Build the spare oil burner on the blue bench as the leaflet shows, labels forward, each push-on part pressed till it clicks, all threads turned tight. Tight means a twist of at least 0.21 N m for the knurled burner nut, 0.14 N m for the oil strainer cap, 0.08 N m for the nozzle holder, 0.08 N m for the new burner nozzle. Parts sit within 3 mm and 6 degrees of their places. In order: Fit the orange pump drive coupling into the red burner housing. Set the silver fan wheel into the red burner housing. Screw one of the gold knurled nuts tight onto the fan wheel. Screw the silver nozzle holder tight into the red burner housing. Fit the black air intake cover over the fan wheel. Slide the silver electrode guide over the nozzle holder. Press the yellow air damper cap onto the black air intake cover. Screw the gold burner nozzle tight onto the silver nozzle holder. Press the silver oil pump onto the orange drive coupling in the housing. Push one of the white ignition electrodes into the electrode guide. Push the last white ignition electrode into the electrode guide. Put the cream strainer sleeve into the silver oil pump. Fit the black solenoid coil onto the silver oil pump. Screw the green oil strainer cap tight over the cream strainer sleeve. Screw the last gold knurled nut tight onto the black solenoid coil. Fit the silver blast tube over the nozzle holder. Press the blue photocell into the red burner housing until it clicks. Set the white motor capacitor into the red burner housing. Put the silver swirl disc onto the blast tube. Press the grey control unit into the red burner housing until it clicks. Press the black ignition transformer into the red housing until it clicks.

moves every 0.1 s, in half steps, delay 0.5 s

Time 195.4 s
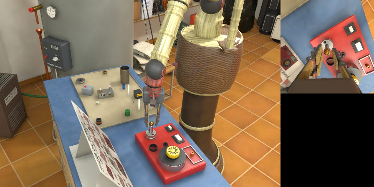C534 R519712506500600501600500507028e556568571

R500496504500382500500
R501496503498382499500
R501496503498382499500
R501496503500382500500
R501496503500382500500
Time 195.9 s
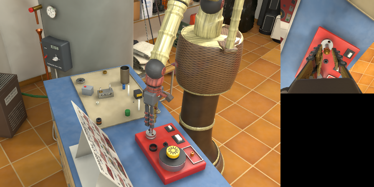C534 R519712506500600500544500590028e556567571

R501496503500382500500
R501496503500382500500
R501496503500382500500
R502496501498382499500
R501496503498382499500
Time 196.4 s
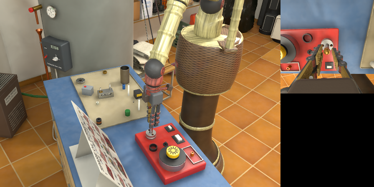C534 R518712506501600500445500583028e556567571

R501496503499382502500
R501496503499384502500
R504496502500384500500
R504496502500382500500
R502496501500382500500
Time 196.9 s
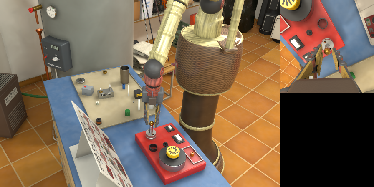C534 R518712506502600500400502495028e555568571

R501496503498382499500
R501494503498382499500
R503496503500382500500
R504496502499382502500
R504496502500390500500
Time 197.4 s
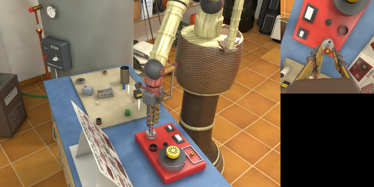C534 R518712506501600501454501411028e555568571

R503494503500428500500
hold
R501496503
R501496503498500499488
hold
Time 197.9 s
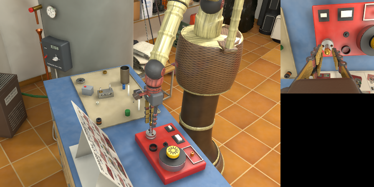C534 R518712506500600501552501415028e556568571

hold
hold
hold
hold
R501496503500500500496
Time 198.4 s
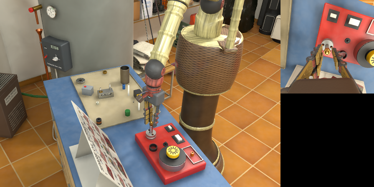C534 R518712506500600501570501428028e556568571

hold
R501496503500508500500
R501496503500546500500
R501496503500588500500
R500496504502612501500
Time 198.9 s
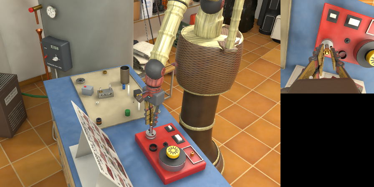C534 R519712506500600501570500428019e556568571

R500496504502618501500
R500496504502618501500
R500496504500618500500
R502496505500618500500
R502496505502618501500
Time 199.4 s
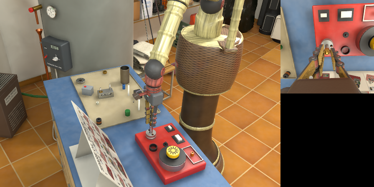C534 R519712506501600501536500407019e556568571

R502496505502618501500
R502496505502618501500
R502496505500618500500
R502496505500618500500
R502496505500618500500
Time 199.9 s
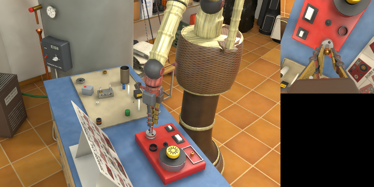C534 R518712506501600500437501422019e555568571

R504496506500616500500
R504496506500616500500
R505496504501618498500
R505496504501618498500
R505496504501618498500
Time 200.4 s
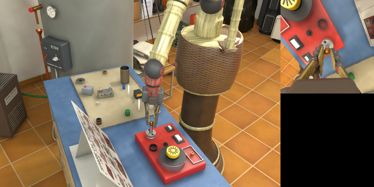C534 R518712506501600500401501515019e555568571

R505496504500618500500
R503496503500618500500
R504496502500618500500
R504496502500618500500
R504496502500618500500
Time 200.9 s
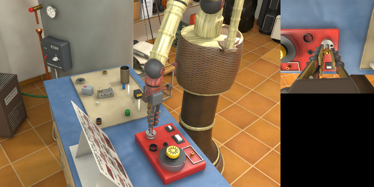C534 R518712506500600499462501592019e556567572

R504496502500618500500
R502496501500618500500
R501496503500618500500
R501498503500618500500
R501498503500610500500
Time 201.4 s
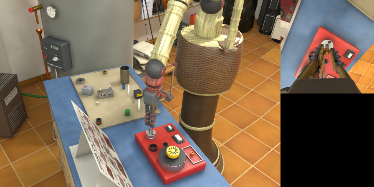C534 R519712506500600500560500580018e556567571

R501496503500572500500
Re492508483
hold
R501496503500500500500
R501496503500500500510
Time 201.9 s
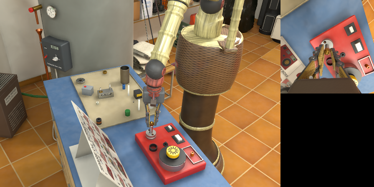C534 R519712506500600501599501489018e556568571

hold
hold
hold
hold
hold
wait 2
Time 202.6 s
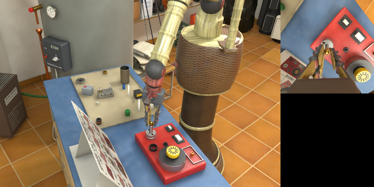C534 R519712506500600501595501468018e556568570

R503496503500492500500
R503496503500454500500
R503496503500412500500
R503496503500388500500
R503496503500382500500
R501496503498382499500
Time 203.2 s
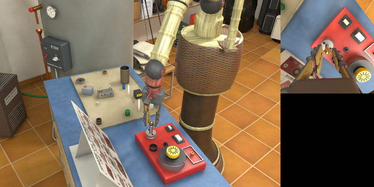C534 R518712506500600501595501468029e556568570

R501496503498382499500
R500496504500382500500
R501494503500382500500
R501494503500382500500
R501496503500384500500
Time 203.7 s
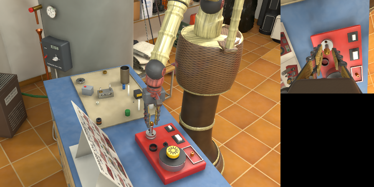C534 R519712506500600501593500538029e556567570

R503496503500384500500
R501496503498382499500
R501496503498382499500
R500496504500382500500
R501496503500382500500
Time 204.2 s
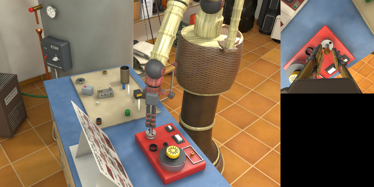C534 R519712506500600500514500599029e556567571

R502496501500382500500
R501496503500382500500
R503496503500382500500
R503496503500382500500
R502496501498382499500
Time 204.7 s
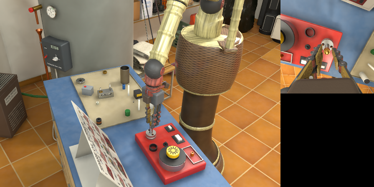C534 R518712506501600500422501563029e555567571

R502496501498382499500
R501496503497382501500
R503496503499382502500
R503496503500382500500
R504496502500382500500
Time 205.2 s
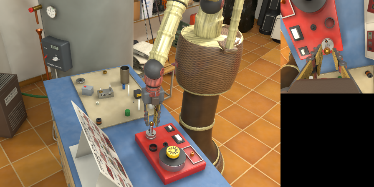C534 R518712506501600501406502465029e555568571

R502496501500384500500
R502496501498384499500
R503496503498390499500
R502496505500428500500
R503496503499470502500
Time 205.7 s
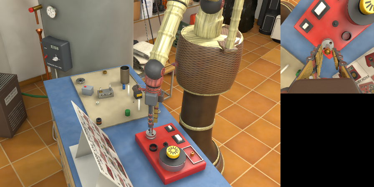C534 R518712506501600501483501401029e556568571

hold
R501496503500500500487
hold
hold
hold
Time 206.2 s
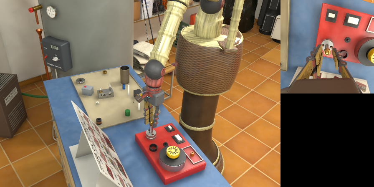C534 R519712506500600501568501427029e556568571

hold
hold
hold
hold
R503496503500508500496
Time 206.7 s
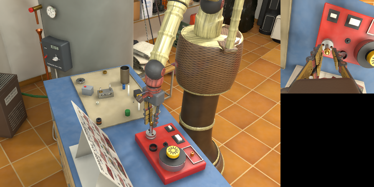C534 R518712506500600501570501428029e556568571

R503496503500546500500
R501496503500588500500
R501496503500612500500
R501496503500618500500
R501496503500618500500
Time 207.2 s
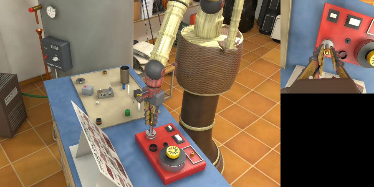C534 R518712506500600501570501428019e556568571

R501496503500618500500
R500496504500618500500
R502496505500618500500
R502496505502618501500
R502496505502618501500
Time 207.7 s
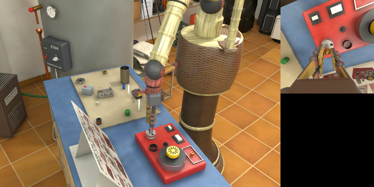C534 R518712506501600501505501400019e555568571

R502496505500618500500
R502496505500618500500
R502496505500618500500
R502496505502618501500
R502496505502618501500
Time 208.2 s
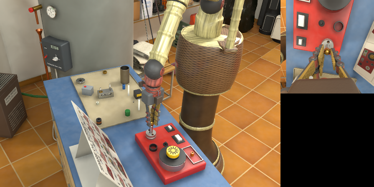C534 R518712506501600500417501445019e555568571

R502496505500618500500
R502496505500618500500
R503496503500616500500
R503496503500616500500
R503496503500618500500
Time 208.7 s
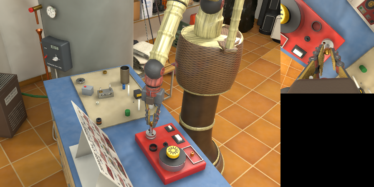C534 R518712506501600500410501544019e555568571

R503496503500618500500
R503496503500618500500
R503496503500618500500
R503496503500618500500
R503496503500618500500
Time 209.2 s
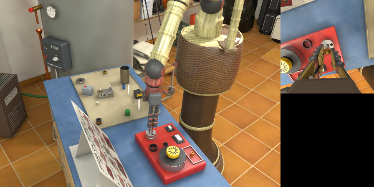C534 R518712506500600499492501600019e556567571

R503496503500618500500
R503496503501618498500
R503496503501610498500
R503496503500572500500
R503496503500530500500
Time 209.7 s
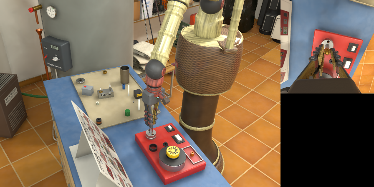C534 R519712506499600500582501558019e556568571

hold
hold
R503496503500500500510
R503496503500500500509
hold
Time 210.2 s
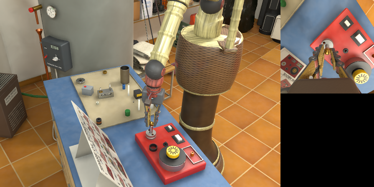C534 R518713506500600501595500470019e556568571

hold
R502496501500498500500
hold
R499496502500492500500
R501494503500454500500
R501494503500412500500
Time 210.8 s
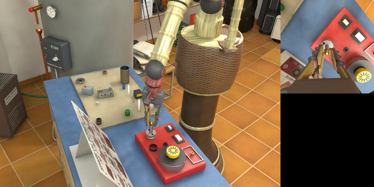C534 R519713506500600501594500467025e556568571

R503494503500388500500
R503496503500384500500
R503496503498382499500
R501496503498382499500
R500496504500384500500
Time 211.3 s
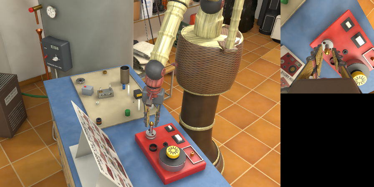C534 R519713506500600501599500487028e556568571

R501496503500384500500
R503496503500382500500
R501496503498382499500
R501496503498384499500
R501496503500384500500
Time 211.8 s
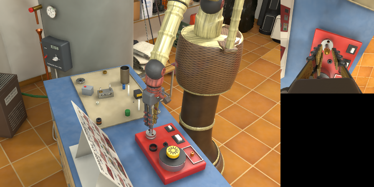C534 R519712506500600500562500578028e556568571

R501496503500382500500
R501496503500382500500
R501496503500384500500
R501496503499384502500
R503496503498382499500
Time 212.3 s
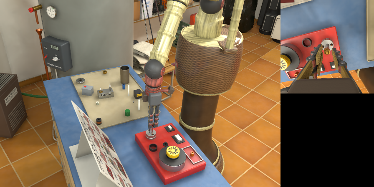C534 R518712506501600500465501594028e556568571

R503496503498382499500
R501496503500384500500
R501496503499384502500
R502496501500382500500
R504496502500382500500
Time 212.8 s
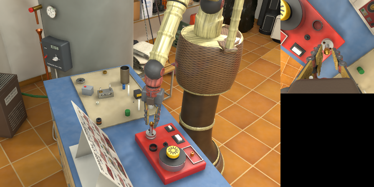C534 R518713506501600500402501518028e555568571

R502496501500384500500
R501496503498384499500
R501496503498384499500
R503496503498382499500
R503494503499382502500
